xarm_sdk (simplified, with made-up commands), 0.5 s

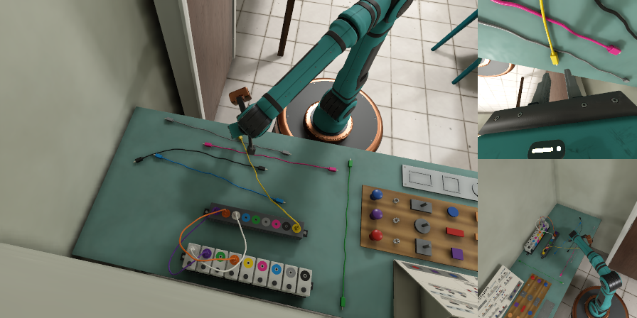R 581 -222 62, -22 -37 -90, 86 -51 0, 28. Camera 1043 87 1002, -35 -23 -91, -59 81 2
arm.set_servo_cartesian([580.8, -221.5, 62.1, 179.8, 25.2, 59.0])
arm.set_gripper_position(214)

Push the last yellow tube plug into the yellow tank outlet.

arm.set_servo_cartesian([583.3, -217.2, 39.6, 179.5, 43.3, 58.1])
